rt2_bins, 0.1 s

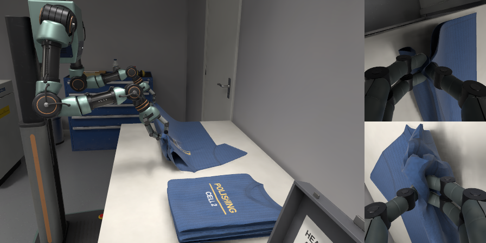R 463 -314 144, 54 -6 -84, -81 24 -53, 0, tips 0 -10 146, 12 7 146, -12 7 146. L 506 263 152, 53 -6 -84, 78 -35 52, 0, tips 0 8 146, 12 -6 146, -12 -5 147. Base. Camera 252 -1380 559, 25 92 -31, 97 -26 2

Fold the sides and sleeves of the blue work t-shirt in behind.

0 124 128 123 128 127 128 255 128 128 128 128 128 128 128 128 128 124 128 123 128 126 129 255 128 128 128 128 128 128 128 128 128 128 128 128
